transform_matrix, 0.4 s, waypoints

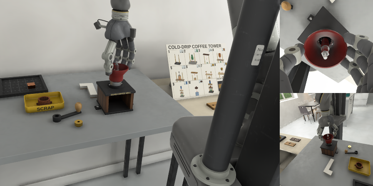R 486 298 179, 3 0 -100, 80 -60 2, 84, tips 0 -56 176, 30 41 178, 0 51 178, -30 43 178. Camera -400 409 491, 88 -21 -43, -19 -98 9
matrix: 0.599 0.800 0.026 0.486 0.800 -0.600 0.004 0.298 0.019 0.019 -1.000 0.179; gripper: 0.084; thumb: 0.000 -0.056 0.176; index: 0.030 0.041 0.178; middle: 0.000 0.051 0.178; ring: -0.030 0.043 0.178

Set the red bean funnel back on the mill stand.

matrix: 0.600 0.800 0.027 0.486 0.800 -0.600 0.006 0.298 0.021 0.019 -1.000 0.177; gripper: 0.069; thumb: 0.000 -0.042 0.175; index: 0.030 0.037 0.177; middle: 0.000 0.036 0.177; ring: -0.030 0.037 0.177
